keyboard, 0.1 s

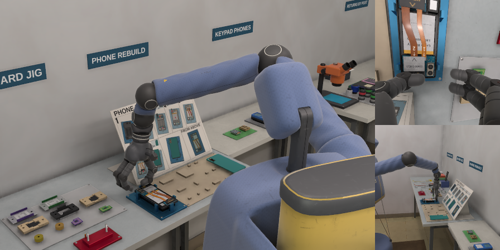R -180 888 1490, -12 99 -12, -71 -17 -68, 46, tips 0 -35 158, 15 33 160, -15 33 160. Base. Camera 935, 0 40 92, 100 -1 0

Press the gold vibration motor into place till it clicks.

> d1 w2 q1 x2 thumb 0 4 -1 index 0 -4 0 middle 0 -4 1
